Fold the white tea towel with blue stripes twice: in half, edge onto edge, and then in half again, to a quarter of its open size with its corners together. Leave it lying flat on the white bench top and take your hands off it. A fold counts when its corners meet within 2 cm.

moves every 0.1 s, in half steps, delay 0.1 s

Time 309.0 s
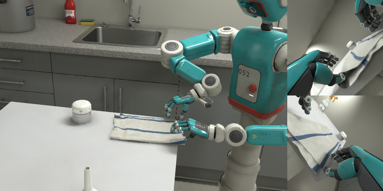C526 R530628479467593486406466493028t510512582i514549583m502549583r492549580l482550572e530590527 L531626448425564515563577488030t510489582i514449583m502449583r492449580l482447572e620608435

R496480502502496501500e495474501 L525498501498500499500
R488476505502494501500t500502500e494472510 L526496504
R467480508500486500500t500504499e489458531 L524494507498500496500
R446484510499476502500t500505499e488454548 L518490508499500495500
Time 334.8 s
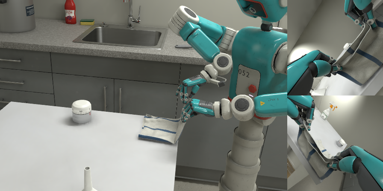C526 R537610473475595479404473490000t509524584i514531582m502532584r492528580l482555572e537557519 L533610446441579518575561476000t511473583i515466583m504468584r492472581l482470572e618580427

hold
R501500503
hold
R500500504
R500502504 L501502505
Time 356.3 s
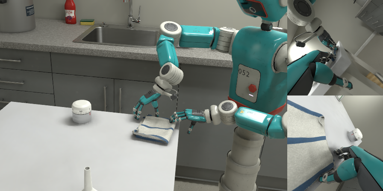C526 R508629481500600495403499475061t509497582i514564583m503572581r492565581l481565569e527575538 L536635476445583510581556486063t510506582i514432583m502432582r491432581l482433568e612609438

R498478511499498502500m499493502 L503490499
R495472513499492506500t501500500 L506480494e494478487
R491470515496486511500m500497500l500499500 L510472487i499500500m500499500e500470481
R488468516493482517500 L511466478500502500500i499498499e506466478
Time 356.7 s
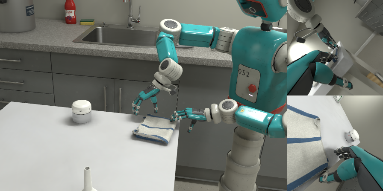C526 R507626483499600494404497473058t509497582i514565583m502566583r492565580l481565569e527573541 L536633476445583510581556486062t510506582i515435583m503434583r491432581l482433568e612607437

R485468517489478519500l501499501 L509462468m500498500e512462477
R480474518488476521500 L506460455499502497500e514456476
R478482517488476521500 L503464444499502497500e516450477
R478488513487478518500l500501500 L495468434499502497500
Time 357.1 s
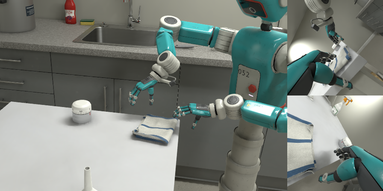C526 R502619486485598485412480457058t510497582i514565583m503565582r492565580l482564570e528573552 L538625467446584510582555484062t510506582i513435584m502432583r491432581l482433568e616597430

R478492510488482516500 L487472427499504497500
R479494508490484513500 L482476424498504496500
R481494505491486511500 L480480423499502495500
R483496501492488509500 L478484424500502496500
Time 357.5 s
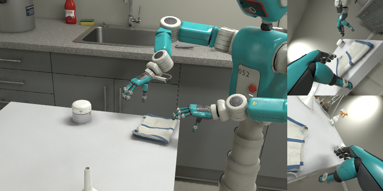C526 R496617488478594474421467448058t510497582i514565583m503565582r492565580l482565570e530575557 L534619452449585511583553482062t510506582i513435584m502432583r491432581l482433568e616584427

R483498501495490509500 L477486426499502497500
R486498501496492507500 L478488431498502496500
R490498501496494507500 L483490443
L492494470498502499500
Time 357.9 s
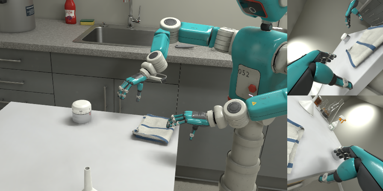C526 R492617488474592469427461444058t510497582i514565583m503565582r492565580l482565570e530576558 L529617436451587511584550480062t510506582i513435584m502432583r491432581l482433568e609574429

L500498493
hold
hold
hold
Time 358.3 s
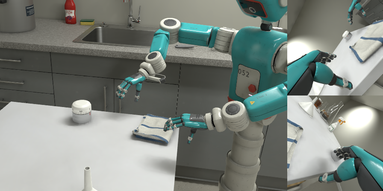C526 R492617488474591468428459444058t510497582i514565583m503565582r492565580l482565570e530576559 L528616434452587511584550480062t510506582i513435584m502432583r491432581l482433568e608573430

L503500502
L505500503
hold
L505500503
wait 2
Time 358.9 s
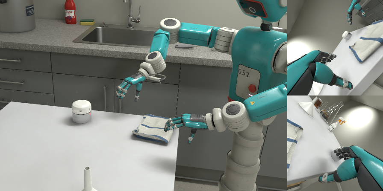C526 R492617488474591468428459444058t510497582i514565583m503565582r492565580l482565570e530576558 L528617434452587511584550479062t510506582i513435584m502432583r491432581l482433568e608573430

R513498482505502496500 L510492492500496500500
R527498462510504492500 L518484481500492500500
R539498446514506488500e489476433 L524480475502488501500
R543498439516508484500e491474420 L526478471502488501500
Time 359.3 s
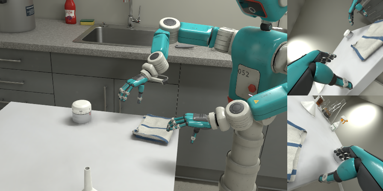C526 R495617483477593473425465444058t510497582i514565583m503565582r492565580l482565570e529575554 L530615431451587510585550483062t510506582i513435584m502432583r491432581l482433568e610572429

R545498436519508483500e497476415 L526478471500488500500
R544500438519508483500e504482411 L522478474500488500500
R541504438518508481500e511486411 L520480477500490500500
R540506440518508481500 L518482481500490500500
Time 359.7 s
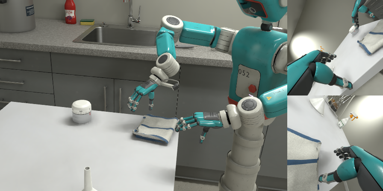C526 R505618468490599489418485445058t510497582i514565583m503565582r492565580l482565570e529569533 L535610424450587505586550491062t510506582i513435584m502432583r491432581l482433568e617568428

R536508447517506482500 L516486484500492500500
R527512458514506485500 L512490491500494500500
R513520470508504491500 L506494497
R500526481 L503496502
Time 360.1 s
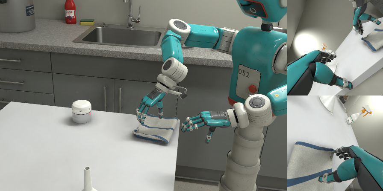C526 R511621458500600500415500448058t510497582i514565583m503565582r492565580l482565570e532570520 L538608421450587503586550495062t510506582i513435584m502432583r491432581l482433568e619567428

R490530489
R489528496
R493526500
R498522503
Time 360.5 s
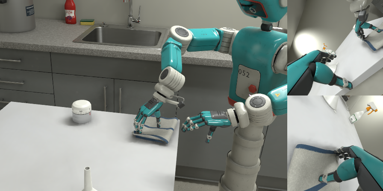C526 R509626455500600500415500448058t510497582i514565583m503565582r492565580l482565570e533574517 L538608421450587503586550495062t510506582i513435584m502432583r491432581l482433568e619566428

R500514504
R501510505
hold
hold
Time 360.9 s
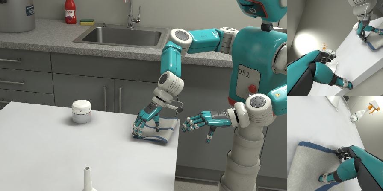C526 R509629455500600500415500448058t510497582i514565583m503565582r492565580l482565570e533576516 L538608421450587503586550495062t510506582i513435584m502432583r491432581l482433568e619566428

hold
hold
Rm499500501
L500498504
hold
L500498504
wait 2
R501498505m500501500
R501492505
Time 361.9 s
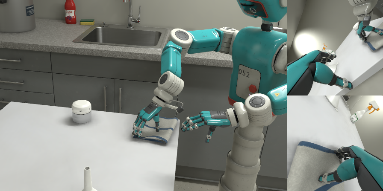C526 R509629455500600500415500448058t510497582i514565583m503565583r492565580l482565570e533576516 L538608421450587503586550495062t510506582i513435584m502432583r491432581l482433568e619566428

R502480504
R503468506
R503454518
R500442532
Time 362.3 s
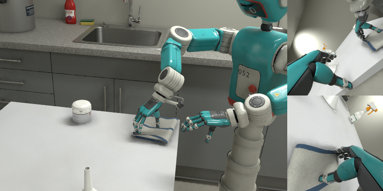C526 R509623456500600500415500448058t510497582i514565583m503565583r492565580l482565570e533572518 L538608421450587503586550495062t510506582i513435584m502432583r491432581l482433568e619566428

R491442550496498502500m500499500
R484450567494496506500
R476462576489496510500
R470470578484494516500
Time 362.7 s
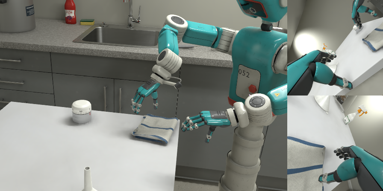C526 R506613467497600497416496446058t510497582i514565583m503565583r492565580l482565570e530567528 L538607421450587503586550495062t510506582i513435584m502432583r491432581l482433568e619566428

R469478577480492518500
R468484574479492520500
R468490569479492520500
R468494565479492520500
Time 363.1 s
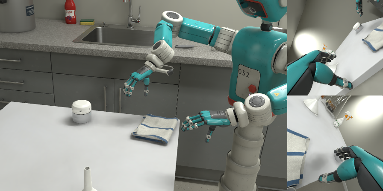C526 R498609482484597481421476444058t510497582i514565583m503565583r492565580l482565570e529567549 L537607421450587503586550495062t510506582i513435584m502432583r491432581l482433568e619566428

R474496556482492519500
R479498543486494515500
R488500523493496508500
hold
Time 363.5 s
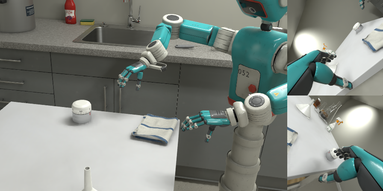C526 R492608492474591469428460444058t510497582i514565583m503565583r492565580l482565570e532573564 L537607421450587503586550495062t510506582i513435584m502432583r491432581l482433568e619566428

hold
R504498500
hold
hold
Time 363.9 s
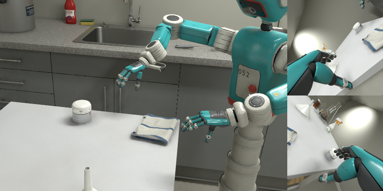C526 R492608492474591469428460444058t510497582i514565583m503565583r492565580l482565570e532573564 L537608421450587503586550495062t510506582i513435584m502432583r491432581l482433568e619566428

hold
hold
hold
hold
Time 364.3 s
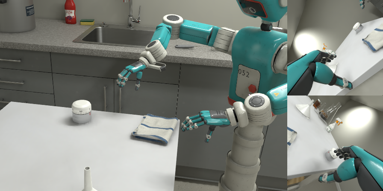C526 R492608492474591469428460444058t510497582i514565583m503565583r492565580l482565570e532573564 L537607421450587503586550495062t510506582i513435584m502432583r491432581l482433568e619566428

hold
hold
hold
hold
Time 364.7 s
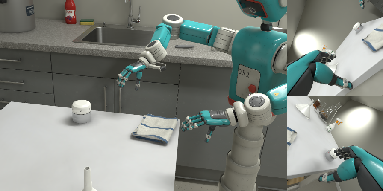C526 R492608492474591469428460444058t510497582i514565583m503565583r492565580l482565570e532573564 L537607421450587503586550495062t510506582i513435584m502432583r491432581l482433568e619566428

done
